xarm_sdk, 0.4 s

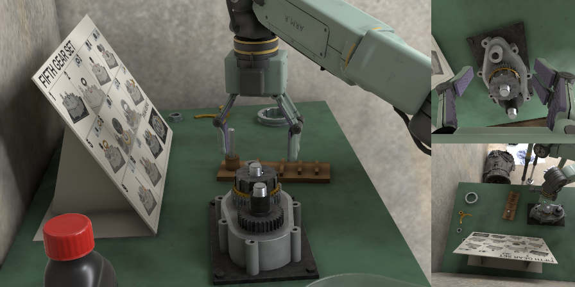R 596 171 125, 1 0 -100, -97 -23 -1, 94. Base. Camera 218 1015 527, 43 -81 -39, -89 -45 -5
arm.set_servo_cartesian([595.5, 170.6, 125.5, -179.7, 0.1, -76.5])
arm.set_gripper_position(662)
base.move(0.0, 0.0, 0.0)

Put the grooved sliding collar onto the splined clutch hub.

arm.set_servo_cartesian([628.2, 72.3, 115.0, -179.8, 0.0, -76.5])
arm.set_gripper_position(709)
base.move(-0.2, 0.0, 0.0)
